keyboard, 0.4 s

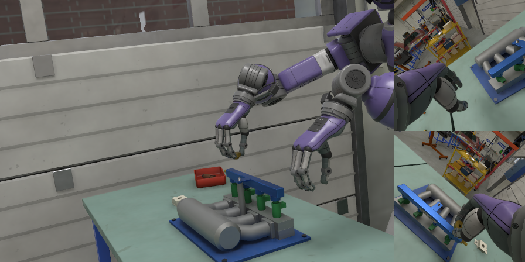R 77 257 1184, 1 100 0, -84 1 -55, 17, tips 15 29 124, 21 60 125, 4 62 125, -13 56 122. L 215 278 909, 0 100 0, 92 0 39, 37, tips 15 -21 124, 21 -73 126, 4 -73 125, -13 -73 122. Camera 437, -2 15 99, 99 12 0

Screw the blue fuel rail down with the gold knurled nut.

R> a5 f2 s74 q5 x15
